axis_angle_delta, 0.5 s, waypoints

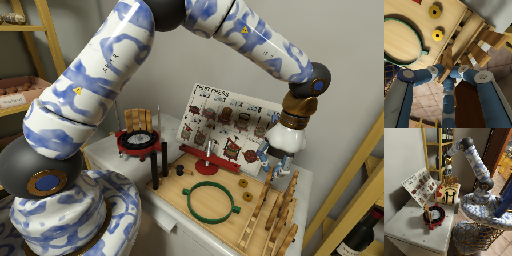R 455 -316 175, 0 1 -100, 2 -100 -1, 7, tips 0 -16 146, 7 6 144, -8 6 144. Base. Camera 9 -330 514, 72 48 -50, 58 -81 5

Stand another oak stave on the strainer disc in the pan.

position: -1.1 12.0 5.4; rotation: -0.02 0.00 1.00 40.9; gripper: 0.0; thumb: 0.0 1.5 -0.8; index: -0.6 -1.2 -0.6; middle: 0.7 -1.2 -0.6
base: 0.0 0.0 0.0
